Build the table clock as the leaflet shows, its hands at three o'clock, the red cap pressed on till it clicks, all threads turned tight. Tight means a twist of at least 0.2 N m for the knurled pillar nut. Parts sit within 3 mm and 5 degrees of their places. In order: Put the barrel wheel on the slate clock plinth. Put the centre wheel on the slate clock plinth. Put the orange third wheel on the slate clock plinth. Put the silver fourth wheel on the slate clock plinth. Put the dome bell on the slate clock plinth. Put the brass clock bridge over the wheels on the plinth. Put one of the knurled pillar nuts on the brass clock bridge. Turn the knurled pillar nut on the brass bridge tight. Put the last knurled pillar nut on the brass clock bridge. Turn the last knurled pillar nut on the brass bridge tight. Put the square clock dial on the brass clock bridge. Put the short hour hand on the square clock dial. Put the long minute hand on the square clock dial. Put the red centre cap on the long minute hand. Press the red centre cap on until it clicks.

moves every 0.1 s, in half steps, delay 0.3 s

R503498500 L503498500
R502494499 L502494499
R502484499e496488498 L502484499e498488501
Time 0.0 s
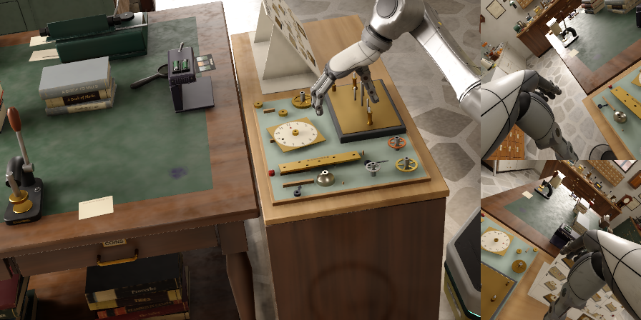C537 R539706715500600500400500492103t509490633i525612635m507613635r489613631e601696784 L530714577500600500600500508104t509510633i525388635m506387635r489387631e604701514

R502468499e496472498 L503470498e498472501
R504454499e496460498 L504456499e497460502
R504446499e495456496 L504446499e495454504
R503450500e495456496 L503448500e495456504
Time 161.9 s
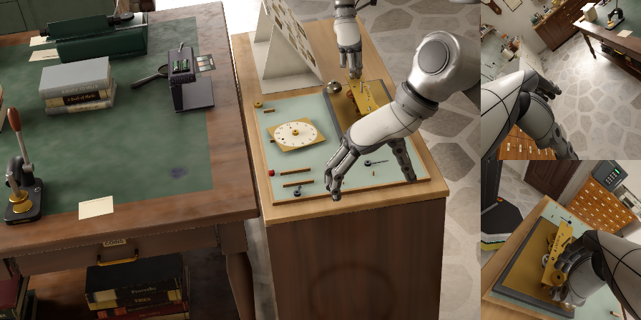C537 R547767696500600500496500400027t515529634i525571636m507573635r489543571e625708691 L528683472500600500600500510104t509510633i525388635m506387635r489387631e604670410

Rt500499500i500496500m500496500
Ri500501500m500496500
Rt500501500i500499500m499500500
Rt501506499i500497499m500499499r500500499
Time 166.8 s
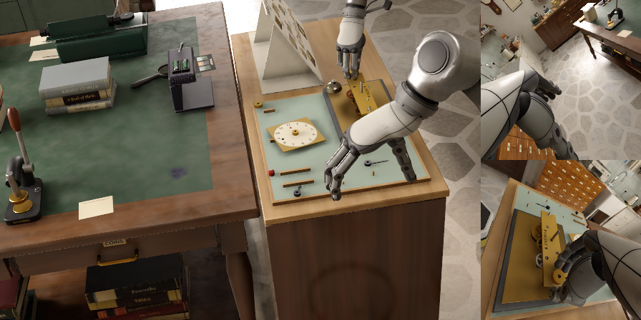C537 R548767697499600500474500403034t514525634i526576636m507576635r489544571e632706694 L528683472500600500600500510104t509510633i525388635m506387635r489387631e604670410

hold
R502496499
hold
hold
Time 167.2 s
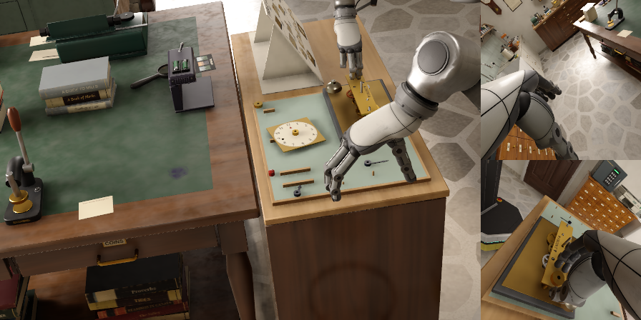C537 R548767697500600500496500400034t514525634i526576636m507576635r489544571e625707691 L529683472500600500600500510104t509510633i525388635m506387635r489387631e604670410

R503498498t501505500i500495500m500497501
R503498498t501506500i500494500m500496501
R503498498t501506500i500494500m500495500
Rt501505500i500494500m500494500
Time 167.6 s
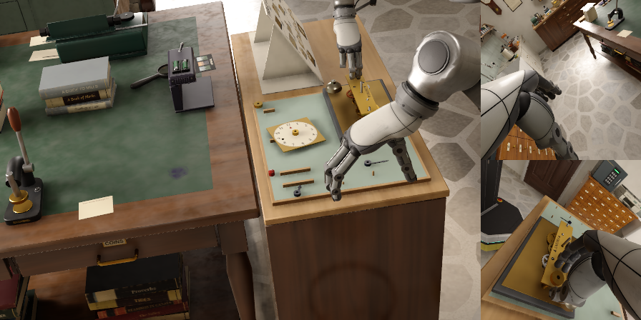C537 R547767697500600500496500400032t515526634i526575636m507575635r489544571e624707691 L528683472500600500600500510104t509510633i525388635m506387635r489387631e604670410

Rt501505500i500494500m500494500
Rt500500499i500493500m500494500
Ri500493499m500499499
Rt501506499i499497499m500498499
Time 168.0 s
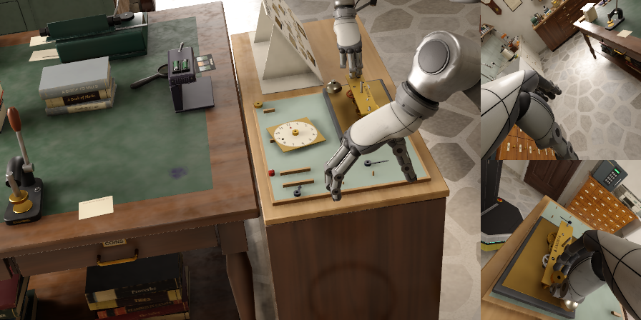C537 R548767697500600500496500400019t515532635i526567636m507568636r489544571e624707691 L529683472500600500600500510104t509510633i525388635m506387635r489387631e604670410

Rt501512498i499497498m499496498r500500498
Rt502514497i499497498r500500497
R502498499t501510498r500500497
Rt501509498i499495499r500500497
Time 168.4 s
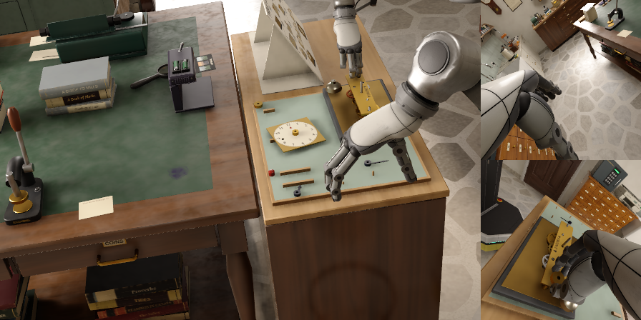C537 R548767696501600500496500400017t515532634i526565636m507567635r489544571e624707691 L529683472500600500600500510104t509510633i525388635m506387635r489387631e604670410

Rt501509498r500500497
R500500497t501509497r500500497
R502500499501512502500t501510497i499495498r500500497
R502500499501534502500t501511497m500495498r500501497
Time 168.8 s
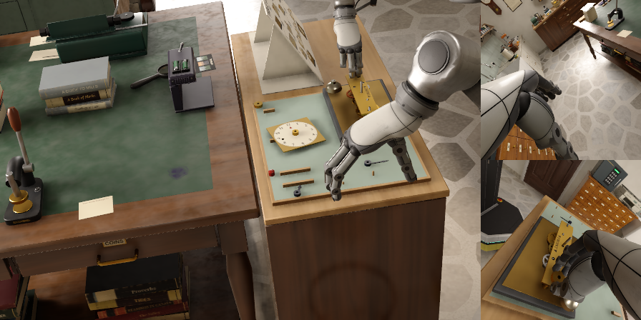C537 R548767697500600500496500400017t516533634i526565636m506567635r489544566e624707691 L529683472500600500600500510104t509510633i525388635m506387635r489387631e604670410

R503500498500560500500t501511497i499494498r500501497
R503500498500584500500t501512497m500494498
R503498500501596502500t501512497r500501498e596476526
R503498500500600503500t501512497
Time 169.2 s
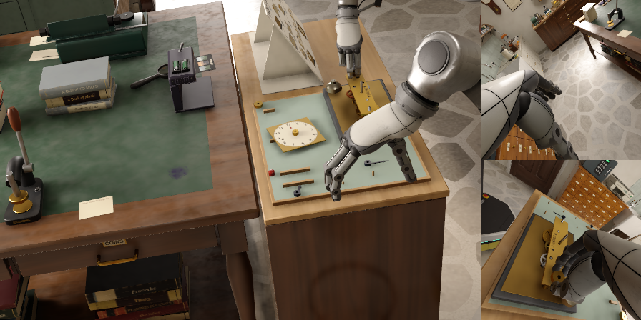C537 R548767697501600500471501404016t516533634i526565635m506567635r489545563e632707693 L529683472500600500600500510104t509510633i525388635m506387635r489387631e604670410

R503500500500598503500t500512497r499501499
R503500500500590503500t500512497r499501499
R503500498500584503500t500512497i498493498e550490503
R503500498500582503500t500511497
